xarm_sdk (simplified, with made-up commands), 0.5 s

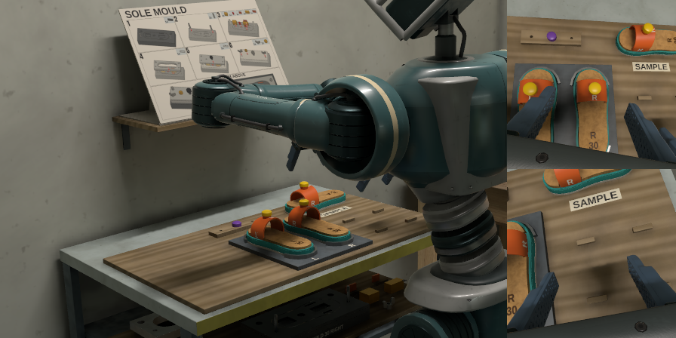R 401 -210 128, 57 0 -82, 0 -100 -1, 80. L 447 -35 204, 57 -13 -81, -22 -97 0, 80. Base. Camera -908 1208 661, 76 -60 -25, -63 -77 -4
right.set_servo_cartesian([401.0, -210.1, 127.5, -179.6, -34.6, -0.4])
right.set_gripper_position(616)
left.set_servo_cartesian([446.6, -34.7, 204.3, 179.9, -35.4, -12.8])
left.set_gripper_position(615)
base.move(0.0, 0.0, 0.0)

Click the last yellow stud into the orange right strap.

finish()
